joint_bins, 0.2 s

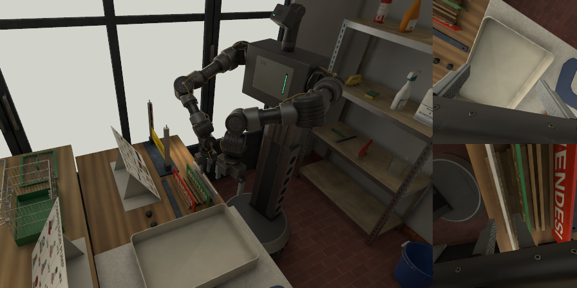R joints 71 12 -118 91 -58 -19 -88, 427 -113 136, 0 0 -100, 97 -24 0, 29. L joints 100 20 -115 80 -71 13 150, 597 208 381, 0 0 -100, 0 100 0, 110. Torso joints 915. Base. Camera 1231 735 1165, -58 -56 -59, -73 68 7

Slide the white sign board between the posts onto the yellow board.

117 124 124 110 139 128 115 68 128 128 128 128 128 128 128 255 128 128 128 128
